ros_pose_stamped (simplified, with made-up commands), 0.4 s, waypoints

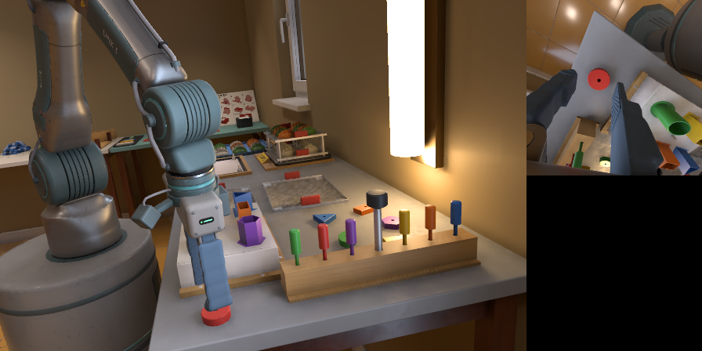R 246 -378 55, -1 13 -99, -7 99 13, 57. Base. Camera 197 -886 336, 28 92 -26, 94 -32 -11
pose: {position: {x: 0.2455, y: -0.3785, z: 0.0553}, orientation: {x: 0.037, y: -0.997, z: -0.066, w: 0.002}}
gripper: {position: 0.0572}
base: {forward: 0.0000, left: 0.0000, turn_left: 0.000}

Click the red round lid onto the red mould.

pose: {position: {x: 0.2454, y: -0.3813, z: 0.0145}, orientation: {x: 0.033, y: -0.998, z: -0.060, w: 0.001}}
base: {forward: 0.0001, left: -0.0001, turn_left: 0.000}
